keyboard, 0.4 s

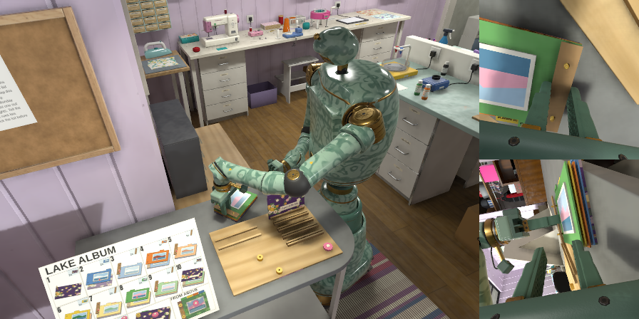R 28 879 1015, -79 18 -58, 10 98 16, 32. L -114 899 901, 0 100 1, -54 1 -84, 21. Base. Camera 936, -4 59 81, 100 7 0

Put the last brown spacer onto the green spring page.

L> d1 f1 w1 x21
